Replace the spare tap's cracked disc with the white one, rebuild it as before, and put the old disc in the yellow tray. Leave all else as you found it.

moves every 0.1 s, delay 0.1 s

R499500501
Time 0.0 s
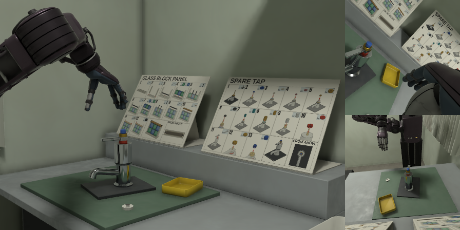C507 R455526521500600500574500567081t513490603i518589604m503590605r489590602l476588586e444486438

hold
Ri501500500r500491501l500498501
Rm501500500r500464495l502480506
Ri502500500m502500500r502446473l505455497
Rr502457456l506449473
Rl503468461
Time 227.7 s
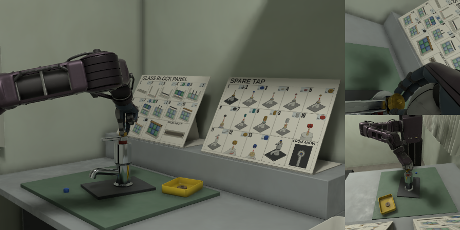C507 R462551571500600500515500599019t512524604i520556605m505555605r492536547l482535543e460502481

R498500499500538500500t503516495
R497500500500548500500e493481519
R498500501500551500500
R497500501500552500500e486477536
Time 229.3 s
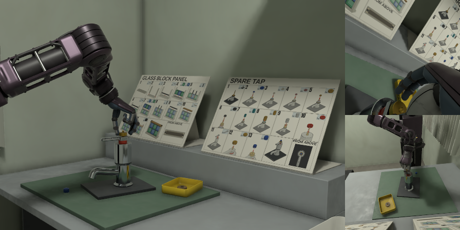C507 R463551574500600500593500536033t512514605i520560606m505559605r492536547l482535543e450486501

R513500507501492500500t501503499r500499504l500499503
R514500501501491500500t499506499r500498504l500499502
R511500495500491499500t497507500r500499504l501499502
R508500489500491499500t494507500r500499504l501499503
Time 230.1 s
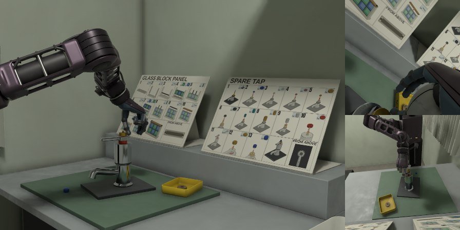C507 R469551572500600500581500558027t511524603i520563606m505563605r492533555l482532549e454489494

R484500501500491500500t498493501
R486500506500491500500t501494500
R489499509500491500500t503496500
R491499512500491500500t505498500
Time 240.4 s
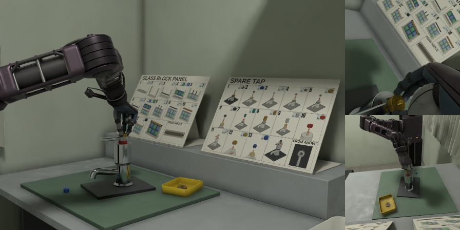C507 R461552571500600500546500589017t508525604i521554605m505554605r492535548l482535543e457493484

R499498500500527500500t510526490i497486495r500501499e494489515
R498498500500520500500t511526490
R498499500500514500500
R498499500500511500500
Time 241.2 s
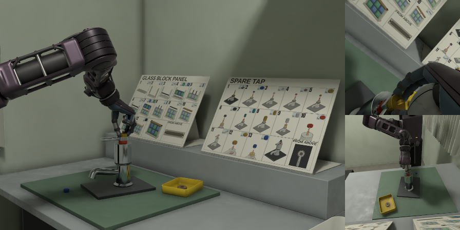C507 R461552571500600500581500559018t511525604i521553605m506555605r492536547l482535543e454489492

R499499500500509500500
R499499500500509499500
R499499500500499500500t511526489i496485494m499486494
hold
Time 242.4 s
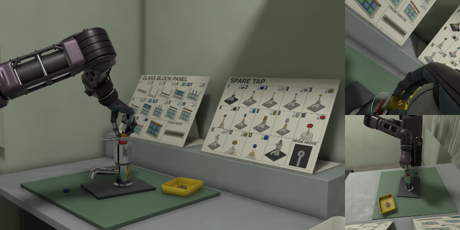C507 R461552571500600500585499553021t512522604i521555605m505556605r492536547l482535543e454489494

Rt501493500i500507500m500507500r500500502l500498502
Rt500495500i499505500m500504500r500499503l500499502
Rt500497500m499501500r500499506l500498505
R499497500499500500500r500499505l500499503
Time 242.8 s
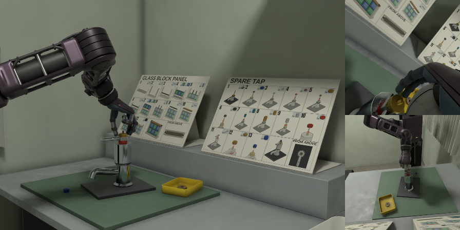C507 R461551571500600501585499552033t512517604i520561605m506562605r492535549l482534545e454489494

R499491500t500501500l501498503
R496486500500496500500t501504500i500499500m500499500r500499503l501500503
R491483498500489500500t501512498i500495499m500496499r500500501l501500501
R486485496500483500500t500504500i500498500m500498500r500500502l500501502
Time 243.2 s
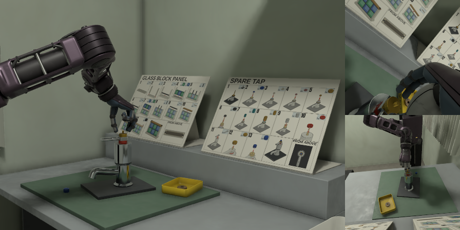C507 R460548571500600500583500556030t513519604i520561605m505561605r492534554l482533549e453487493

R482491495500480500500t501512497i499494499m500494498r500500499l500500499
R479497494500480500500t500495501i500500501m500500501r500500501l500500501e502498485
R477501494500480500500m500501501
R477504494500481500500
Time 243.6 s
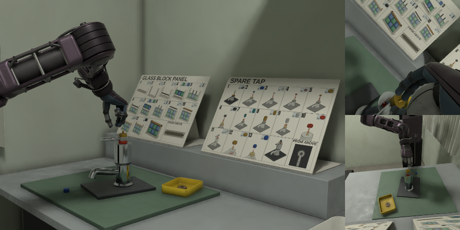C507 R453544569501600500564500577020t513525603i519557605m505557605r492534555l482533549e454486487

R478506494500481500500
R479508494500480501500
R479509494500480501500
R480509495500481500500
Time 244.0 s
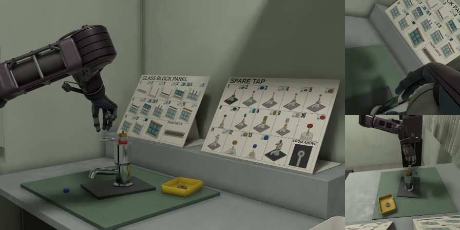C507 R445547566500600500540500592027t513520604i520558606m505559605r492534556l482533550e456488482

R480511495500481500500
R480512495500480500500e502506495
R481512495500480500500
R482513495500481500500
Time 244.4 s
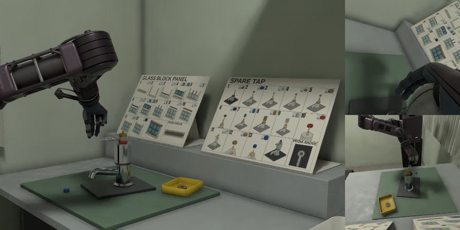C507 R437552564501600500513500599027t513520604i520558606m505559605r492534556l482533550e457492479

R483515495499481500500
R483517495499482500500
R481519495500486501500
R479525495500491501500
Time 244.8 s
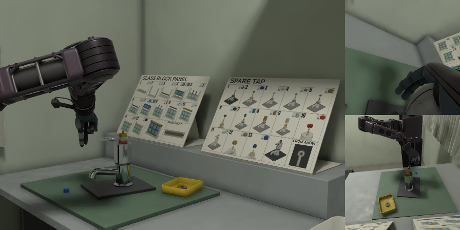C507 R430559561501600500486500599027t513520604i520558606m505559605r492534556l482533550e458495479

R476537493500496500500
R475546493
R479550495
R486547496e503537510
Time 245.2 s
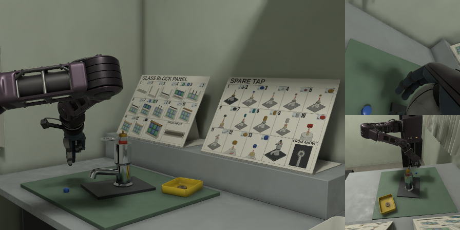C507 R420575559500600500480500598027t513519604i520558606m505559605r492534556l482533550e460505483

R492538498
R496525499
R498511500
hold
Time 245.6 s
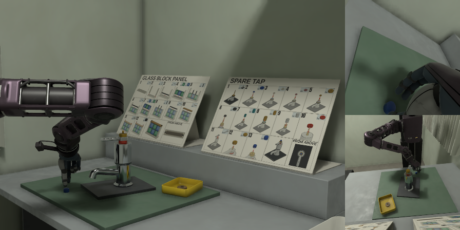C507 R418589558500600500481500598027t513519604i520558606m505559605r492534556l482533550e461518487

hold
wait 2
R500505500
R500510500
R500512500
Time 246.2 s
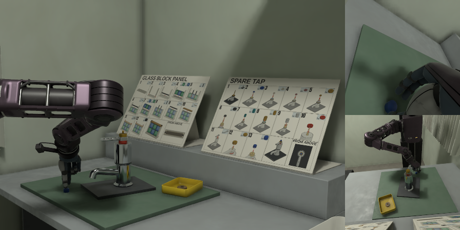C507 R418591558500600500481500598027t513519604i520558606m505559605r492534556l482533550e461519487

R499511501t500505500i500493500m500495500
R499508501
Rt500505500i500493500m500495500
R499501500t500504500i500493500m500494500
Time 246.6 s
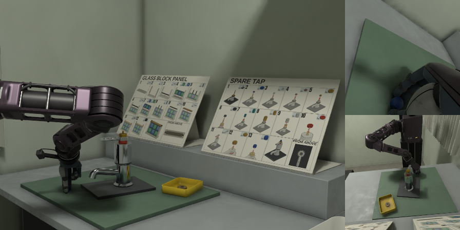C507 R418594558500600500481500598018t513523604i520553606m505554605r492534556l482533550e461523487

Rt500504500i500493499m500495500
Rt499500500i500493499m500494500
Rt500501500i500496499m500498500
Rt500507498i499495498m500498498r500500499
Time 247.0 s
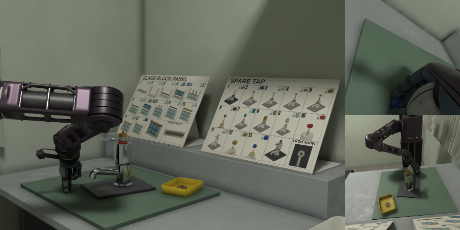C507 R418594558500600500481500598013t513524605i521549606m505549606r492534556l482533550e461523487

R499499499t501513497i498494498m500497498r500500497l500500498
R499496499t502515495i498492497m500496497
R500485500t502514496m500495498l501500498
R500472501r500500498l501501498
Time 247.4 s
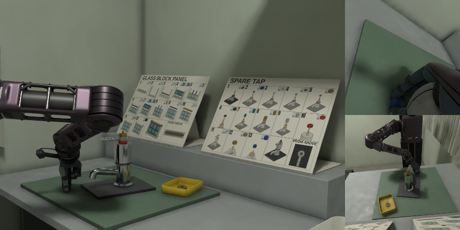C507 R418593558500600500481500598011t512526604i521549606m505549605r492534553l482533548e461523487

R503458502t502512496i498491497r500500498e500462496
R506449503r500500498l500500498
R511446504
R516447505r500500498l500500498
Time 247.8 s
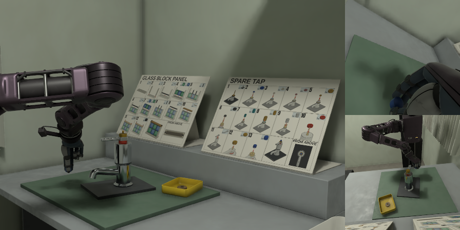C507 R421575559500600500481500598011t513526604i521549606m505549605r492534551l482533546e461509485

R523449507
R528452509
R534456512r500501498l500501498
R538463513
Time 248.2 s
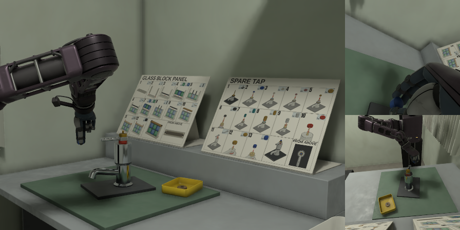C507 R431554562500600500481500598011t513526604i521549606m505549605r492534549l482534545e458494479

R543469514
R546477514
R547486514t503512497r499501499l500501500
R543496513e502509513
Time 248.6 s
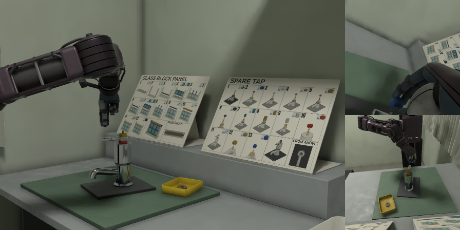C507 R450542568500600500481500598011t513526604i521549606m505549605r492535548l482534543e458494479

R530505510
R515511505
R505508502
hold
